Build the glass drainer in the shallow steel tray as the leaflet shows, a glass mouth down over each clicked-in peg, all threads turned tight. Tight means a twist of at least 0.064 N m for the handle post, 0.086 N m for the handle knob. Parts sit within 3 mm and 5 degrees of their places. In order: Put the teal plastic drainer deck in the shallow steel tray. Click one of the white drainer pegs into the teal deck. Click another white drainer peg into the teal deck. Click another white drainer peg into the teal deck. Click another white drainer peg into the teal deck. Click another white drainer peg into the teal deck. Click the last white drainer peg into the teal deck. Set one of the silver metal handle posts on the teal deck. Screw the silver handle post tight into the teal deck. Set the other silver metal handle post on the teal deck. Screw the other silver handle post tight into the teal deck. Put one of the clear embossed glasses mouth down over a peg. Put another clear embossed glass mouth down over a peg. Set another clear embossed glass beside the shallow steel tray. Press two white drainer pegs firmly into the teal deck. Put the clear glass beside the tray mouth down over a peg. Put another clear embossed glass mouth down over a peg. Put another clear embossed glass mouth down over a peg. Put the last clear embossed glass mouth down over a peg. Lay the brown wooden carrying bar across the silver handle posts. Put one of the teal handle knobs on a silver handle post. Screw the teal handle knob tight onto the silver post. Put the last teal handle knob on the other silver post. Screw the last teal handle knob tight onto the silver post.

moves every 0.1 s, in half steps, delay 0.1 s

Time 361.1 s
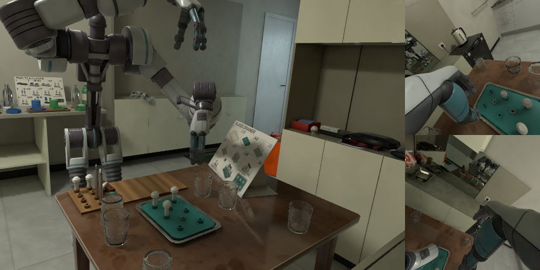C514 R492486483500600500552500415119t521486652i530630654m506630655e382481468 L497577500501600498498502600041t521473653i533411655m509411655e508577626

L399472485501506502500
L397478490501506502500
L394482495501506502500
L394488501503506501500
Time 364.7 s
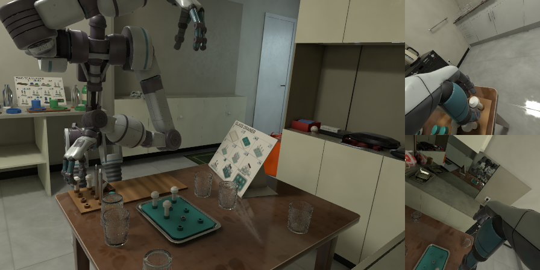C514 R492486484500600500552500415119t521486652i530630654m506630655e381481468 L381620532500600500522500598041t521473653i533411655m509411655e465604635

Lt500497500i500502500m500502500
Lt500494500i500506500m500506500
Lt500491500i500509500m500509500
Lt500489500i500510500m500511500
Lt500488500i500511500m500511500
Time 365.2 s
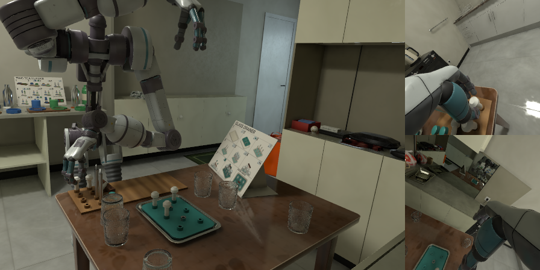C514 R492486484500600500552500415119t521486652i530630654m506630655e381481468 L381620532500600500522500598027t521466654i533418655m509418655e465604635

Lt500498499i500501499m500501499
Lt501493497i499503498m500501498
Lt502484494i499506497m500504496
Lt502486496
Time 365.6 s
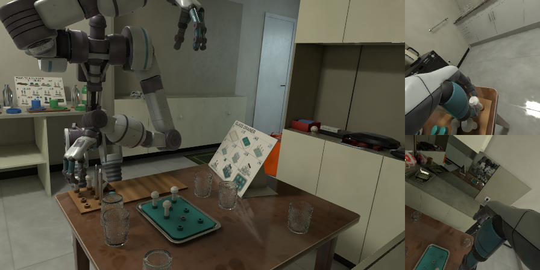C514 R492486484500600500552500415119t521486652i530630654m506630655e381481468 L381620532500600500522500598022t521463653i533420654m509421654e465604635

Li499508498m500506498
hold
hold
L500474500
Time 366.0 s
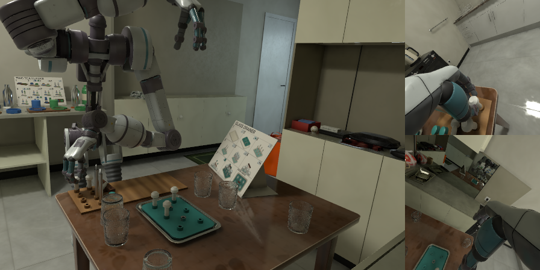C514 R492486484500600500552500415119t521486652i530630654m506630655e381481468 L381620532500600500522500598020t521462653i534420654m509422654e465604635

L501446497
L506420492t502486496i499509498e497500455
L513410483t502484495i499510497m499507497e499498439
L529408468500500500500t502482495i498511497m499508497e502494429
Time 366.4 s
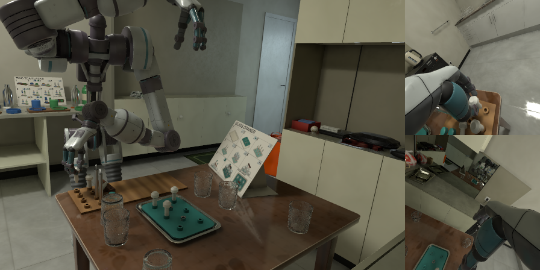C514 R492486484500600500552500415119t521486652i530630654m506630655e381480469 L383605531500600499522501598020t521462653i534421655m509422654e464604626

L543416455t502481495m499509497e509490425
L558430441
L564442435t503481494m500508497
L569448431
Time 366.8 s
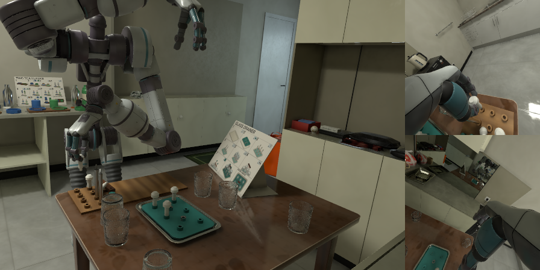C514 R492486484500600500552500415119t521486652i530630654m506630655e382481468 L394589519500600499522501598020t521462653i533421655m508423654e468601611

L569450431500500500500
L569450431
L570452435
L575458437
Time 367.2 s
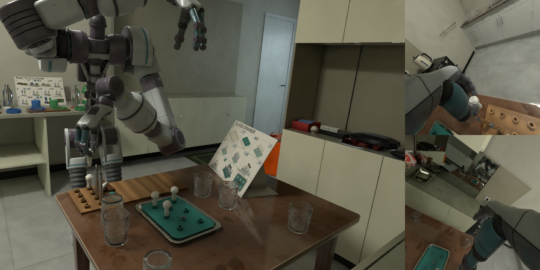C514 R492486484500600500552500415119t521486652i530630654m506630655e381481468 L408579505500600500522500598020t522462653i533421655m509422654e474595599

L583464441
L592474448498500501500
L597486455
L601500468
